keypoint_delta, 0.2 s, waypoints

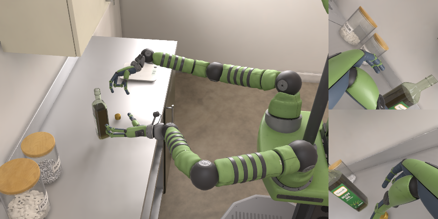R -232 1270 1652, -14 50 -86, -99 -1 16, 42, tips 15 0 145, 15 81 144, 6 34 80. L -211 1223 1368, -68 14 72, 73 0 69, 112, tips 15 23 143, 23 -105 144, 6 -104 144. Camera 1400, 0 64 76, 100 0 0

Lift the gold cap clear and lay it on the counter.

done
